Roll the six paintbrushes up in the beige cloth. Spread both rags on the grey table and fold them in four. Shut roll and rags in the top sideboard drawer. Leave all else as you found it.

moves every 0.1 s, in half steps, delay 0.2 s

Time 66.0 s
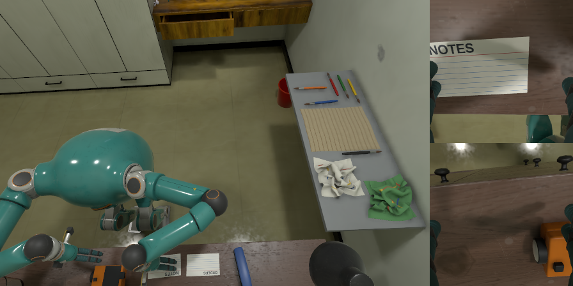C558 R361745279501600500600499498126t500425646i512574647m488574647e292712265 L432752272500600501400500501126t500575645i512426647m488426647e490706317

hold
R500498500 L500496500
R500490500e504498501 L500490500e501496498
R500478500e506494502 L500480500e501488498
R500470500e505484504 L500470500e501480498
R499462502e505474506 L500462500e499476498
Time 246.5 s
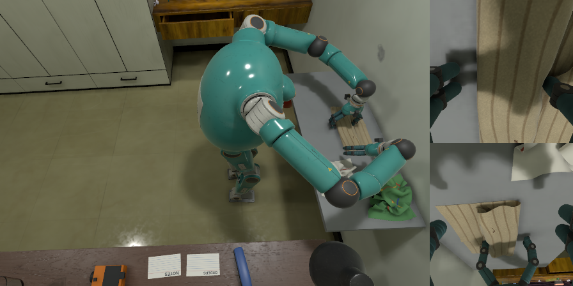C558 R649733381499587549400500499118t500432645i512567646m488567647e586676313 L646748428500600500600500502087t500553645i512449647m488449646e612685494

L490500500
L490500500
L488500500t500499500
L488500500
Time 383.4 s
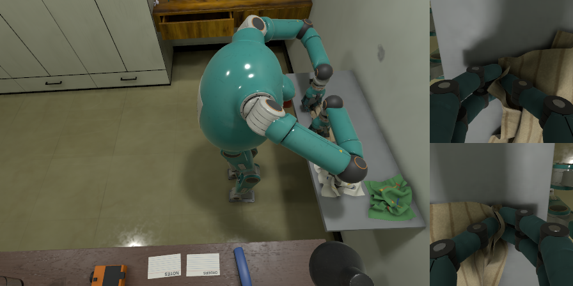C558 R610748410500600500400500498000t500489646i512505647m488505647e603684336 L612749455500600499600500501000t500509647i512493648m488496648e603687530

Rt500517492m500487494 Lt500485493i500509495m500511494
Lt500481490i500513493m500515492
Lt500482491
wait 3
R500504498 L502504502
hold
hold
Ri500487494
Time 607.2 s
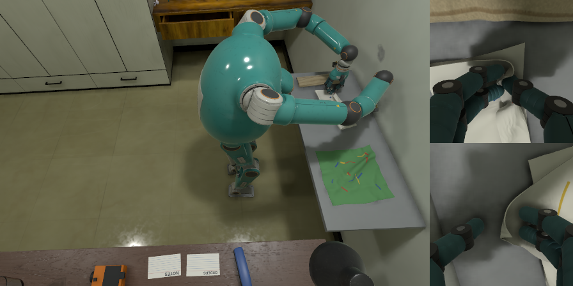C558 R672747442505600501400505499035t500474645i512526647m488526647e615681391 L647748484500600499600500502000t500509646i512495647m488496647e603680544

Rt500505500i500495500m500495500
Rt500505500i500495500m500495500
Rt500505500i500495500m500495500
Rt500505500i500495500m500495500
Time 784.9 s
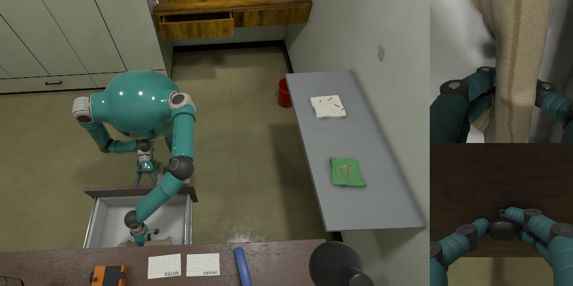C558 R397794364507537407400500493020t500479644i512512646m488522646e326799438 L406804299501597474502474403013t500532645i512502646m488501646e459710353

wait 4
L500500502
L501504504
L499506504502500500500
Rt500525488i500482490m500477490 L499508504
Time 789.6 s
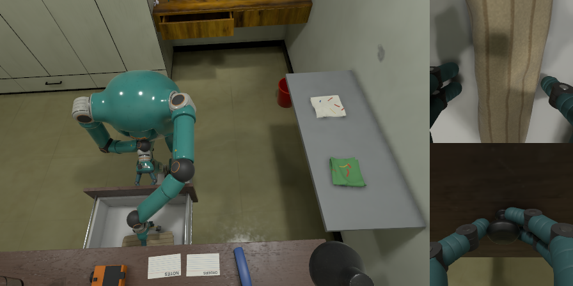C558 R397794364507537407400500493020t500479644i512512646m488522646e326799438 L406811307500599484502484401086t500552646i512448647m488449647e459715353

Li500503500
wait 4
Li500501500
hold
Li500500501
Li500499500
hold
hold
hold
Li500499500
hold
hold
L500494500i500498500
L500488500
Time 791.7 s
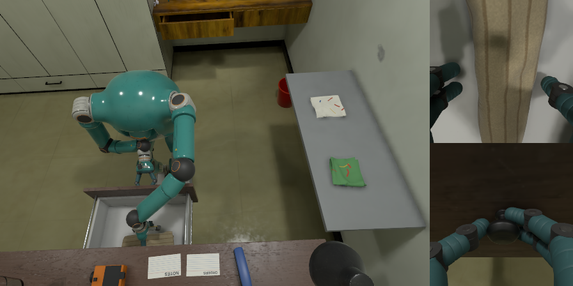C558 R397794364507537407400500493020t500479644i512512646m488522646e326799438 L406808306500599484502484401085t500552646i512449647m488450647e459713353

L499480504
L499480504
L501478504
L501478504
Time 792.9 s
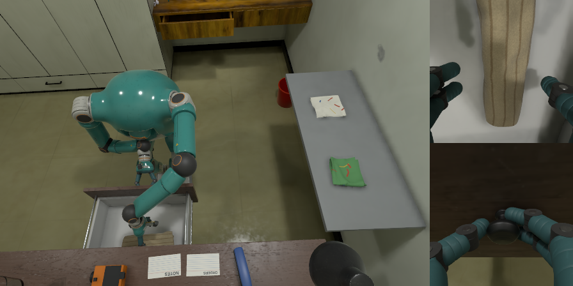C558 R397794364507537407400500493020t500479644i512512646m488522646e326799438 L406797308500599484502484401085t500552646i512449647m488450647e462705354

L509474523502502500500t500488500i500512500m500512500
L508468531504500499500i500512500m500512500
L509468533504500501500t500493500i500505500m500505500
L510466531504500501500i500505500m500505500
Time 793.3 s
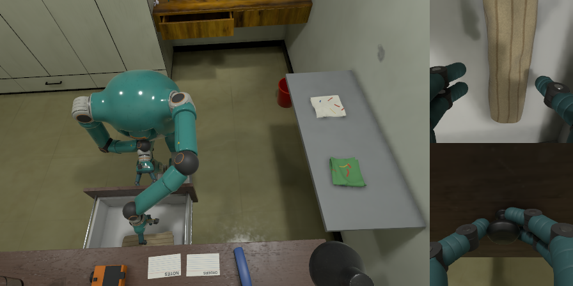C558 R397794364507537407400500493020t500479644i512512646m488522646e326799438 L407793311500599485502485401068t500543646i512457647m488458647e464702355

L512464531506502499500t500496500i500504500
L512462529
L512456525504502499500t500498500
L513452518506500499500
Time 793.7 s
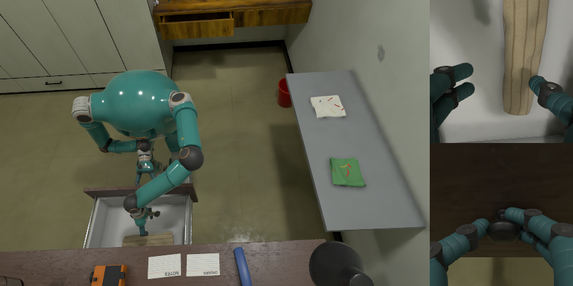C558 R397794364507537407400500493020t500479644i512512646m488522646e326799438 L410786318500599488501488401057t500538646i512463647m488464647e469697356

L512450512506502499500
L514448510
L513446508504502499500
L513446506504502501500e514472514
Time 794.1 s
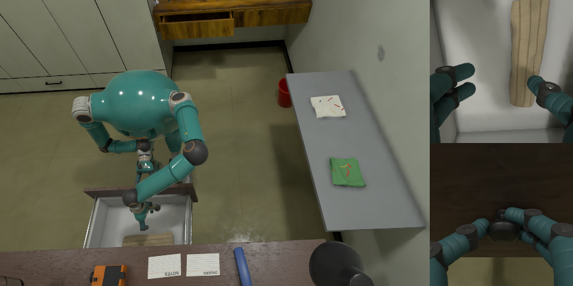C558 R397794364507537407400500493020t500479644i512512646m488522646e326799438 L412776322500600492500492400055t500537646i512464647m488464647e474691359

L515446506504502501500
L513446508504502499500
L513448506504502499500
L513450506504502499500
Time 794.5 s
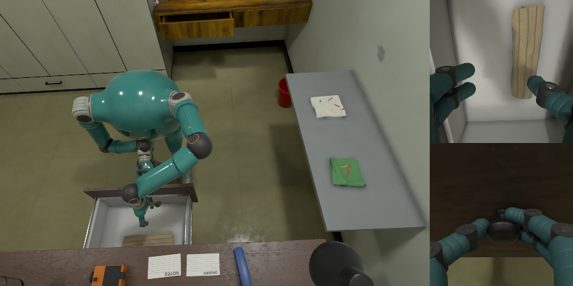C558 R397794364507537407400500493020t500479644i512512646m488522646e326799438 L415764323499600495499495400055t500537646i512464647m488464647e478685362

L513452506504502499500
L511454507504502499500
L511456507504502499500
L511458505
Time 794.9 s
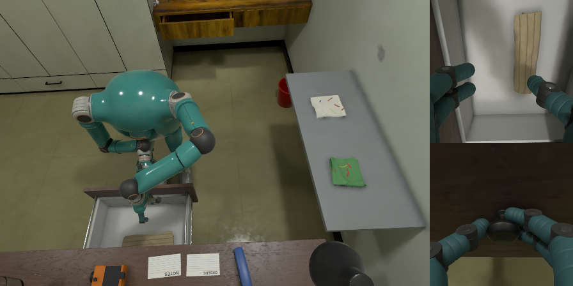C558 R397794364507537407400500493020t500479644i512512646m488522646e326799438 L418753325499600498497498400055t500537646i512464647m488464647e481681365

L509462505502502500500
L505478503
hold
hold
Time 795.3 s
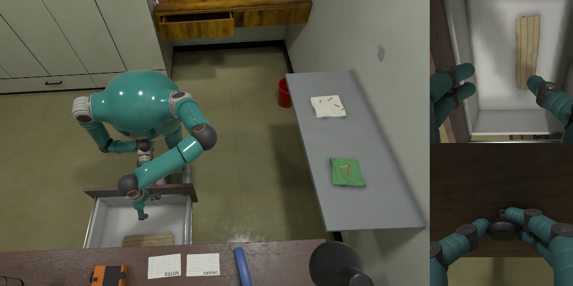C558 R397794364507537407400500493020t500479644i512512646m488522646e326799438 L420744326499600499496499400055t500537646i512464647m488464647e483678367

R500500500t500526488i500484493
hold
hold
hold
Rt500522490i500487494m500480493
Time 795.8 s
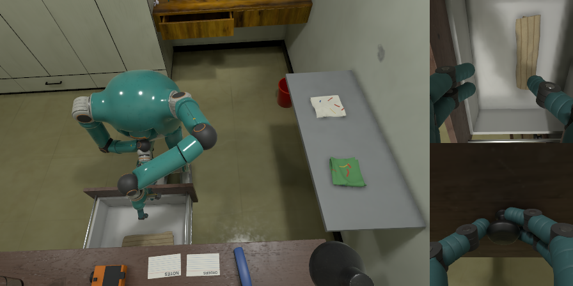C558 R397794364507538408400500493020t500479644i512511646m488522646e326799438 L420744326500600500496500400055t500537646i512464647m488464647e483678367

Rt500510497i500494498m500491498
Rt500499500i500501500m500501500
Rt500498500i500502500m500502500
Rt500497500i500503500m500503500
Rt500497500i500504500m500503500
Rt500489500i500519500m500510500
Rt500487501i500526500m500511500
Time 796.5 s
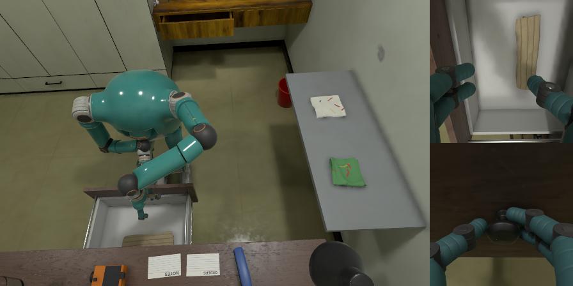C558 R397794364507537408400500493026t500476644i512514646m488525646e326799438 L420744326500600500496500400055t500537646i512464647m488464647e483678367

Rt500490501i500527499m500508500
Ri500522499
Ri500515499
Ri500508500
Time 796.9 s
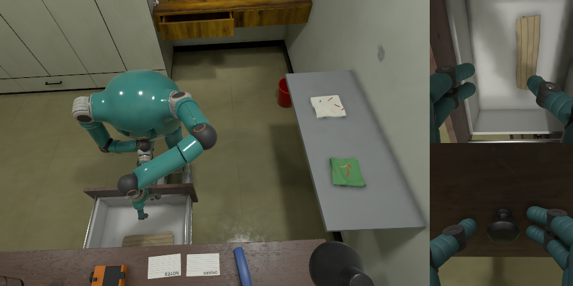C558 R397794364507537407400500493055t500464645i512538645m488535646e326799438 L420744326500600500496500400055t500537646i512464647m488464647e483678367

Ri500503501
Ri500499501
Ri500496501
Ri500494501
Ri500493501
Ri500491501
Ri500491501
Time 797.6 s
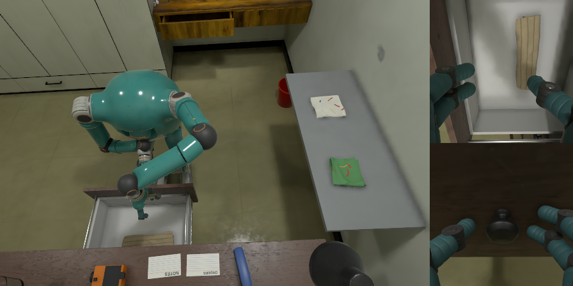C558 R397794364506537407400500494060t500463646i512545646m488535646e326799438 L420744326500600500496500400055t500537646i512464647m488464647e483678367

Ri500491501
R502500498i500491501
Ri500492500
Ri500493500
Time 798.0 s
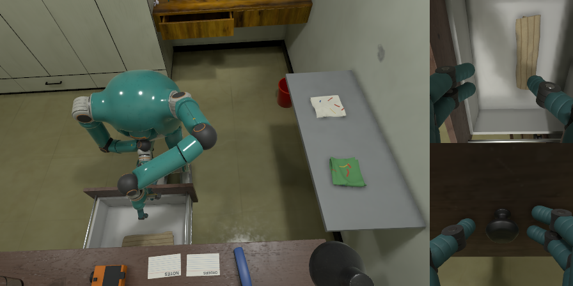C558 R397794365506537407400500494057t500463646i512539647m488535646e326799438 L420744326500600500496500400055t500537646i512464647m488464647e483678367

hold
hold
B497500500
B486500500
Ri500501500 B471500500
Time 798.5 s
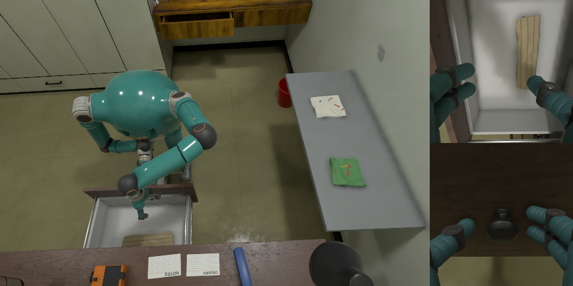C558 R397794365506537407400500494054t500463646i512534647m488535646e326799438 L420744326500600500496500400055t500537646i512464647m488464647e483678367

Ri500503500 B457500500
Ri500504500 B452500500
B456500500
B469500500
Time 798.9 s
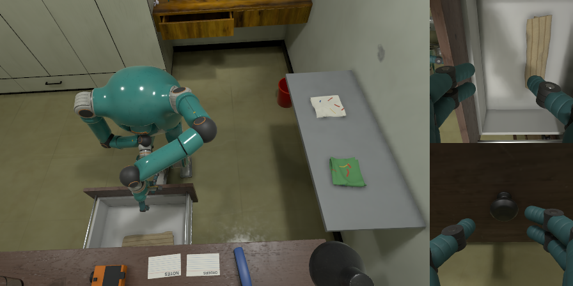C558 R397794375506537408400500493054t500463646i512533647m488535646e326799449 L420744337500600500496500400055t500537646i512464647m488464647e483678378

B486500499
L501504494
hold
hold
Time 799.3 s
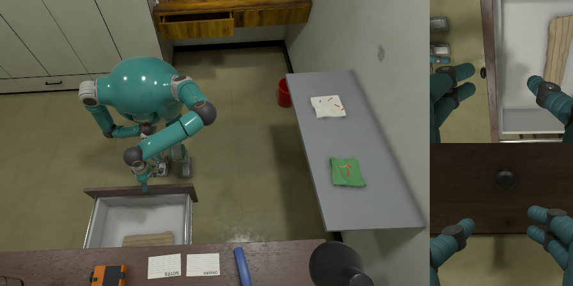C558 R396794390507537407400500493055t500463646i512535647m488535646e326799464 L420744352500600499496499400055t500537646i512464647m488464647e482678393

hold
hold
hold
hold
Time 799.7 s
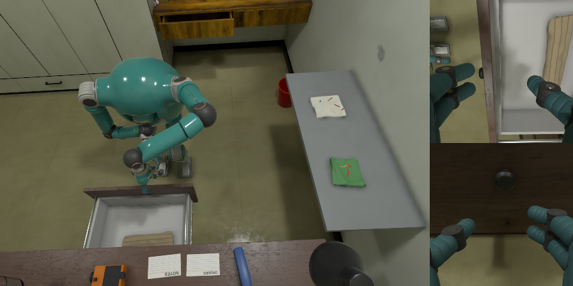C558 R396794389506537407400500493055t500463646i512536647m488535646e326799463 L420744351500600500496500400055t500537646i512464647m488464647e482678392

R500494500 L500494500
R500484500e500486498 L500484500e506502497
R500472498e500472498 L500470500e506496497
R500464498e498462498 L502462500498500500500e504484499
R500456500498500500500e500460498 L500456500e502476500
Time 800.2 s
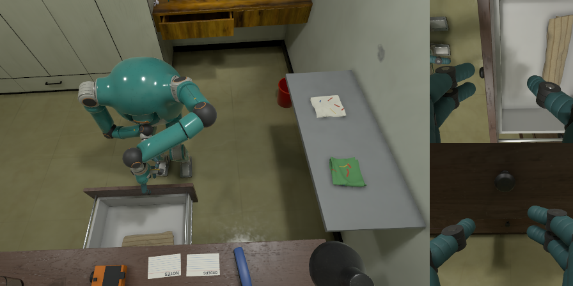C558 R396792389506537407400500493055t500463646i512536647m488535646e326798463 L420743351500600500496500400055t500537646i512464647m488464647e483678392

R500448500e504460497 L500446500e500472502
R500450500e506462497 L500448500e498470502
R500454500e504462497 L500454500e498470502
R500458500e502460498 L500458500e498468502
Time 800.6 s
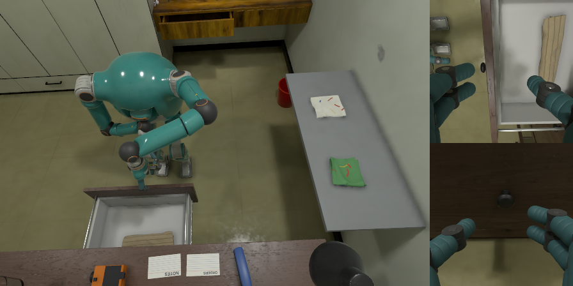C558 R396782389507536407400500493055t500463646i512536647m488535646e326790462 L420732351499600499496499400055t500537646i512464647m488464647e483673392

R500460498e498458498 L500462500e499466504
R500460498e498456498 L500458500498500500500e499464504
R500456500e497454496 L500454500e497462507
R500456500498500500500e497454496 L500454500e495460507
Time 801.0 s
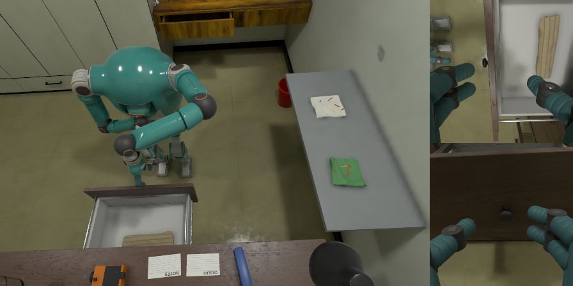C558 R396772389506536407400500493055t500463646i512536647m488535646e327781462 L420722351500600499496499400055t500537646i512464647m488464647e483666393

R500460500e496454499 L500458500e495460507
R500460500e498454498 L500458500e495460509
R502452498498500500500e499452496 L500456500498500500500e495460509
R501438492494500499500e499450490 L500458502e494460511
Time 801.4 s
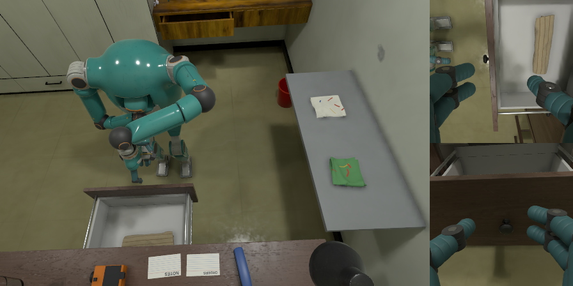C558 R396763388506535407400500493055t500463646i512536647m488535646e326771461 L420712351499600498496498400055t500537646i512464647m488464647e482657394

R500422488490500499500e500448484 L500458502e492458513
R500412486486500500500e501446480 L500458500e488460514
R500408486484500500500e499444480 L500460500e486460516
R500404488484500500500e499442480 L498464500e484462518
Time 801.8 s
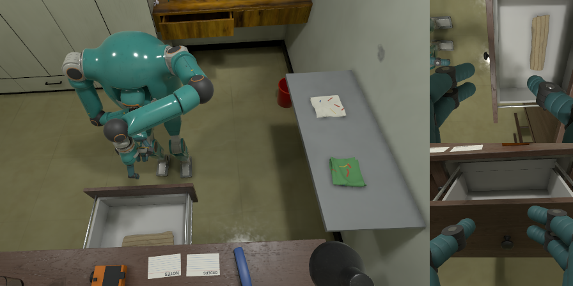C558 R396749387506531405400500493055t500463646i512536647m488535646e326760459 L420703351499600497496497400055t500537646i512464647m488464647e481648397

R499404490482500501500e497440478 L500470500e481466521
R501412494484500498500e493440483 L500480498502500500500e479472521
R504436497488498498500e494452489 Le478486517
R502470500e497476494 L500506498504500499500
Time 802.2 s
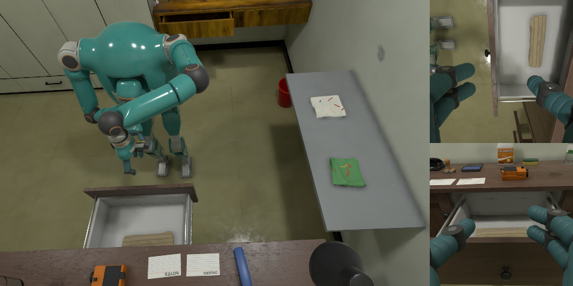C558 R396728384506519402400498494055t500463646i512536647m488535646e325747454 L420694351499600497496497400055t500537646i512464647m488464647e478640401

L502514498
hold
R500492498
hold
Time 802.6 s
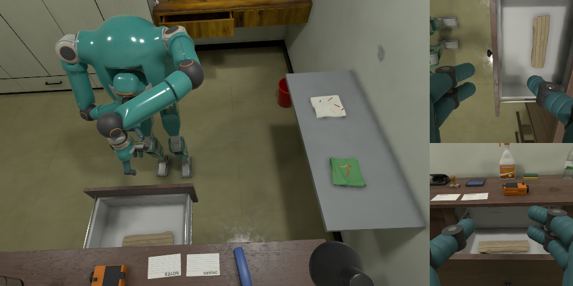C558 R396720384507514401400499493055t500463646i512536647m488535646e325741453 L420695351500600501496501400055t500537646i512464647m488464647e474639403

hold
R500496498498500500500
R503492495497498505500
R505488495493494509500
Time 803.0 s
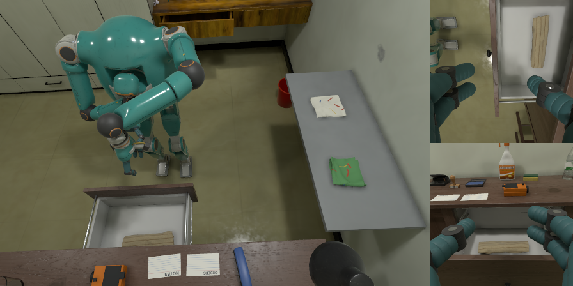C558 R396720383507514401400499493055t500463646i512536647m488535646e325741453 L420695351500600500496500400055t500537646i512464647m488464647e474639403

R509482493488490514500e489494492
R512476488483488521500e487494492
R516470488477484525500e484490484
R520466487472482532500e477488477
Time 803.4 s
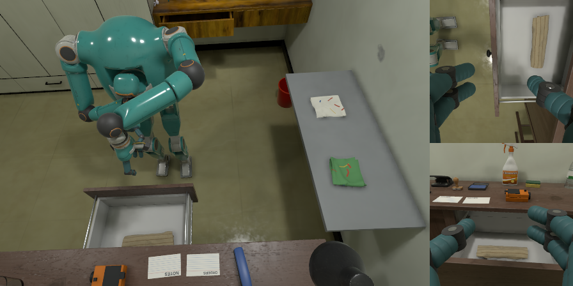C558 R398717382510509401401492489055t500463646i512536647m488535646e323740451 L420694351500600500496500400055t500537646i512464647m488464647e474638403

R524462486469480539500e474484473
R529458490464478544500e472480472
R531454493456476549500e467476468
R534456499451476555500e465472467
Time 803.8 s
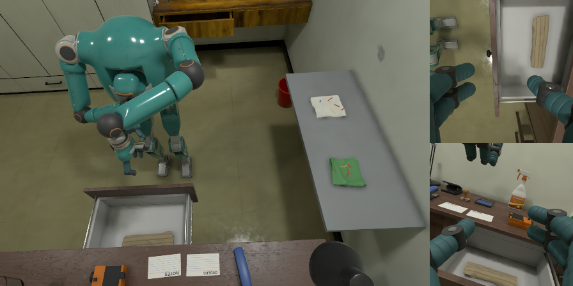C558 R402710379523494403408465481055t500463646i512536647m488535646e319738447 L420695351500600500496500400055t500537646i512464647m488464647e474639403

R537456505448476558500e462468463
R538460511442476563500e460464463
R539468517435478566500e458460464
R535474521429478567500e458454462
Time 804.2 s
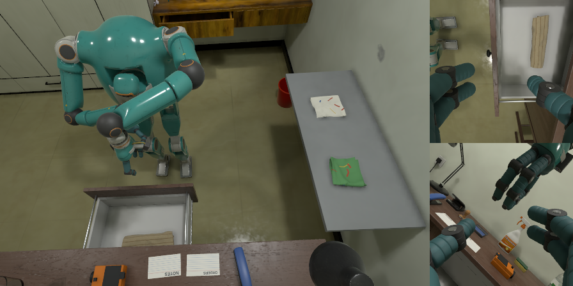C558 R411700379546475415434426486055t500463646i512536647m488535646e312732439 L420694351500600500496500400055t500537646i512464647m488464647e474638403

R532486528425476569500e456450462
R527498531419476570500e454446464
R521508531415476571500e457442466
R511522533411476569500e457438470
